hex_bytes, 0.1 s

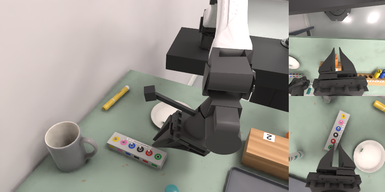R 17 436 337, -49 87 7, 17 2 99, 14. L 418 379 475, -1 100 0, 94 1 -33, 14. Camera 489, -2 66 75, 100 3 0

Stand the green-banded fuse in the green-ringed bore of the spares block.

8148667C27D167787BD10800800800800800800D14
